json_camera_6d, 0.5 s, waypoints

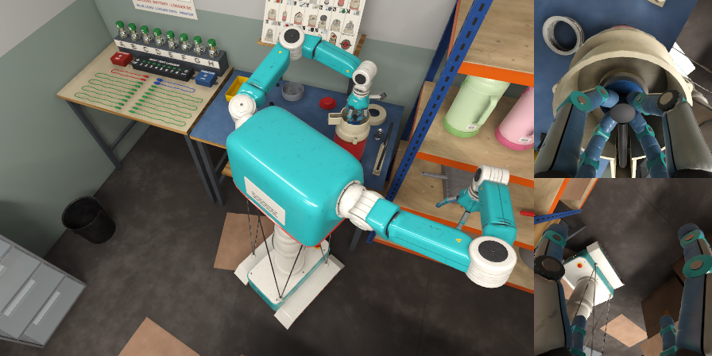R 664 120 1125, 8 57 82, -47 74 -47, 126, tips 0 -72 124, 72 0 123, 0 73 123, -73 0 123. L 359 -248 1341, 6 57 82, 69 58 -45, 17, tips 0 15 122, 15 0 122, 0 -16 122, -16 0 122. Base. Camera 2019, -6 -56 -82
{"right": {"position": [0.664, 0.120, 1.125], "rotation": [0.877, 0.353, -0.327, -0.475, 0.743, -0.471], "gripper": 0.126, "thumb": [0.000, -0.072, 0.124], "index": [0.072, 0.000, 0.123], "middle": [0.000, 0.073, 0.123], "ring": [-0.073, 0.000, 0.123]}, "left": {"position": [0.359, -0.248, 1.341], "rotation": [0.726, -0.589, 0.355, 0.685, 0.575, -0.447], "gripper": 0.017, "thumb": [0.000, 0.015, 0.122], "index": [0.015, 0.000, 0.122], "middle": [0.000, -0.016, 0.122], "ring": [-0.016, 0.000, 0.122]}, "base": [0.000, 0.000, 0.000]}

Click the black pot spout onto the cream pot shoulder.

{"right": {"position": [0.664, 0.120, 1.125], "rotation": [0.877, 0.353, -0.327, -0.475, 0.743, -0.471], "gripper": 0.126, "thumb": [0.000, -0.072, 0.124], "index": [0.073, 0.000, 0.123], "middle": [0.000, 0.073, 0.124], "ring": [-0.073, 0.000, 0.123]}, "left": {"position": [0.358, -0.248, 1.342], "rotation": [0.726, -0.585, 0.362, 0.686, 0.578, -0.442], "gripper": 0.027, "thumb": [0.000, 0.020, 0.122], "index": [0.020, 0.000, 0.122], "middle": [0.000, -0.021, 0.123], "ring": [-0.021, 0.000, 0.122]}, "base": [0.000, 0.000, 0.000]}
